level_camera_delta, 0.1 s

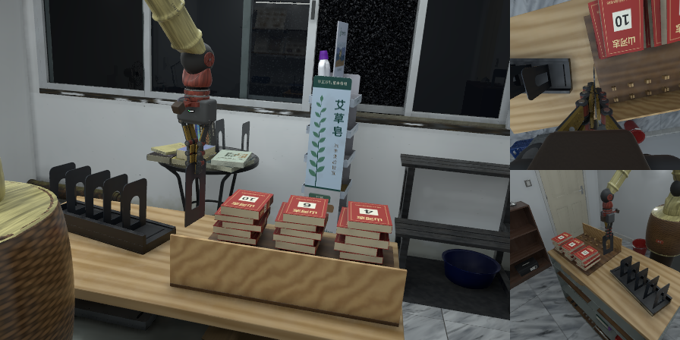R -137 337 1192, 0 100 1, 91 0 -42, 1. Base. Camera 588, 1 27 96, 100 -5 0

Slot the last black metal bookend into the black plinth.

R449511528500502502499 B500500500
